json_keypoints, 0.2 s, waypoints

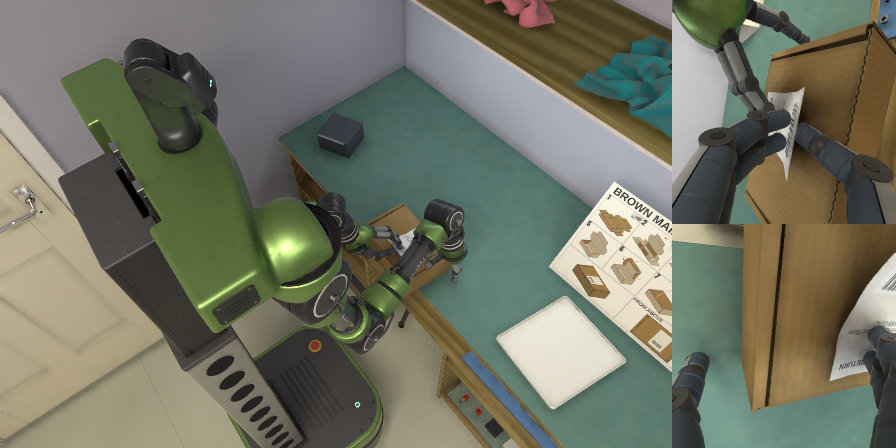R 510 -91 814, -1 37 -93, -14 92 37, 126, tips 0 -75 145, 12 77 145, -12 76 146. L 430 -12 868, 76 -40 -51, -58 -6 -81, 3, tips 0 16 145, 12 -3 146, -12 -5 146. Base. Camera -48 -636 2121, 25 52 -82, 82 -57 -11
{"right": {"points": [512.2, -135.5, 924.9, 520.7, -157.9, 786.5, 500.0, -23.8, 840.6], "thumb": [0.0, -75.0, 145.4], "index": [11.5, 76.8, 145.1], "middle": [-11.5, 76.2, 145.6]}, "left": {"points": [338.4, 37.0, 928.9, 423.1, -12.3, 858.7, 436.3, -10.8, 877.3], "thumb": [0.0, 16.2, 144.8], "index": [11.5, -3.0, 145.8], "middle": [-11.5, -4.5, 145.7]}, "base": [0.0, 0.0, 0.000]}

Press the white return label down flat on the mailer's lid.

{"right": {"points": [510.6, -132.7, 921.4, 518.8, -156.0, 784.9, 499.3, -26.7, 832.6], "thumb": [0.0, -74.4, 145.4], "index": [11.5, 64.8, 150.1], "middle": [-11.5, 67.1, 149.5]}, "left": {"points": [329.9, 40.0, 929.9, 408.6, -9.7, 851.2, 433.2, -7.0, 885.5], "thumb": [0.0, 24.5, 145.2], "index": [11.5, -15.6, 146.8], "middle": [-11.5, -14.5, 145.7]}, "base": [0.3, 0.0, -0.001]}
